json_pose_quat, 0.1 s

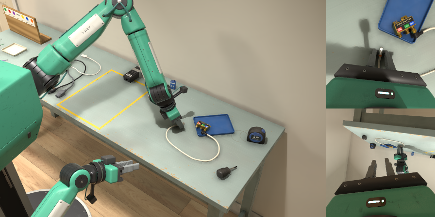R 539 135 951, 41 83 -39, -89 27 -36, 26. L 528 527 815, 29 29 -91, 73 -68 1, 25. Camera 991 -479 1836, -36 67 -65, 88 47 -1
{"right": {"position": [0.539, 0.135, 0.951], "rotation": [0.520, -0.572, 0.605, 0.191], "gripper": 0.026}, "left": {"position": [0.528, 0.527, 0.815], "rotation": [0.080, -0.897, -0.389, -0.194], "gripper": 0.025}}

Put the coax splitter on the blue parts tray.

{"left": {"position": [0.528, 0.526, 0.816], "rotation": [0.081, -0.895, -0.393, -0.197], "gripper": 0.008}}
